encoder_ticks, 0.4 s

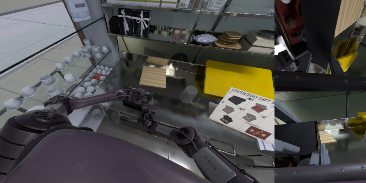R joints 46 -15 -147 34 49 -70 -80, 573 83 957, 100 6 -1, 6 -100 -2, 2. L joints 25 51 -55 104 -20 -29 -8, 548 127 1006, 63 -38 -67, 72 -1 69, 43. Torso joints 922. Base. Head 23 52. Camera 126 32 1625, 56 24 -79, 39 -92 0
2573,1881,371,2438,2610,1253,1133,2,2332,2623,1427,3231,1826,1721,1956,43,922,0,0,2048,2310,2640

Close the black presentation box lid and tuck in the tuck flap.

2580,1888,378,2455,2612,1258,1130,13,2330,2624,1425,3234,1830,1719,1951,41,922,0,0,2048,2309,2640
